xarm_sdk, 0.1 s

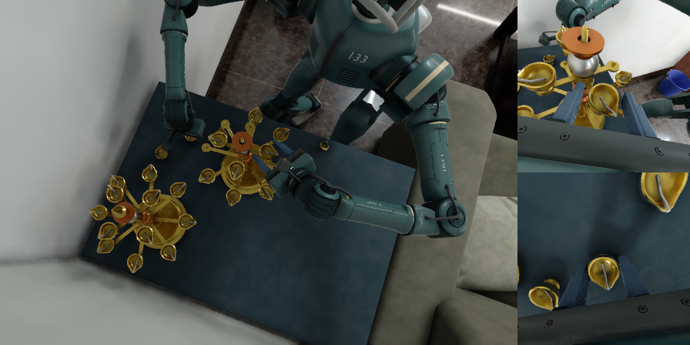R 527 -177 27, 0 0 -100, 53 -85 0, 41. L 430 74 272, -5 -85 -53, -100 6 -1, 53. Base. Camera 596 225 1120, -13 -15 -98, -74 68 0
right.set_servo_cartesian([526.8, -177.5, 27.5, 179.9, -0.1, 32.2])
right.set_gripper_position(319)
left.set_servo_cartesian([430.4, 74.4, 272.4, -179.2, -58.2, -94.3])
left.set_gripper_position(410)
base.move(0.0, 0.0, 0.0)

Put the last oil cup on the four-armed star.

right.set_gripper_position(235)
left.set_servo_cartesian([430.4, 74.4, 272.6, -179.2, -58.2, -94.3])
left.set_gripper_position(418)
base.move(-0.2, -0.1, 0.0)
